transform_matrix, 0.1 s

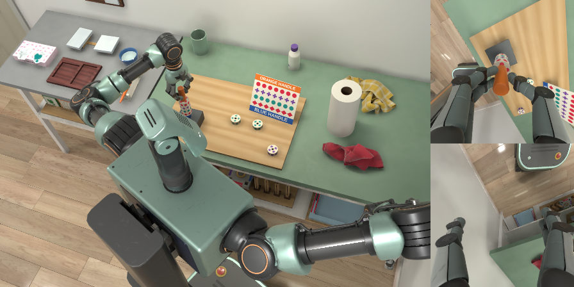R 374 -356 154, 0 0 -100, 0 100 0, 126, tips 0 -75 146, 12 74 147, -12 74 147. L 419 466 210, 0 0 -100, 100 -7 0, 15, tips 0 17 145, 12 -15 146, -12 -15 147. Base. Camera -185 -492 1516, 33 45 -83, 68 -72 -12
right matrix: -1.000 0.000 -0.002 0.374 0.000 1.000 0.000 -0.356 0.002 0.000 -1.000 0.154; gripper: 0.126; thumb: 0.000 -0.075 0.146; index: 0.012 0.074 0.147; middle: -0.012 0.074 0.147
left matrix: 0.073 0.997 0.001 0.419 0.997 -0.073 0.003 0.466 0.003 0.001 -1.000 0.210; gripper: 0.015; thumb: 0.000 0.017 0.145; index: 0.012 -0.015 0.146; middle: -0.012 -0.015 0.147
base: 0.000 0.000 0.000

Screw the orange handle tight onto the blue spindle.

right matrix: -1.000 0.000 -0.002 0.374 0.000 1.000 0.001 -0.356 0.002 0.001 -1.000 0.154
left matrix: -0.105 0.994 0.000 0.419 0.994 0.105 0.003 0.468 0.003 0.000 -1.000 0.211; gripper: 0.019; thumb: 0.000 0.019 0.145; index: 0.012 -0.018 0.146; middle: -0.012 -0.018 0.147
